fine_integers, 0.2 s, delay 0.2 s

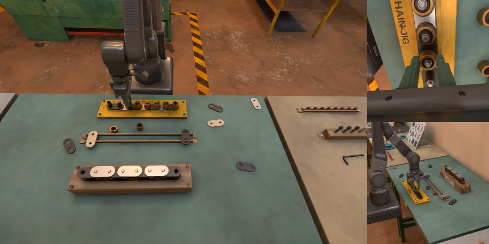R 307 -55 57, 0 0 -100, 100 1 0, 26. Base. Camera 837 140 626, -60 5 -80, 2 100 5
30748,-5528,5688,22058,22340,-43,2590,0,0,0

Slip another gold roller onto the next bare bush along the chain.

30787,-5538,4934,22068,22353,-37,3890,-9,-7,1
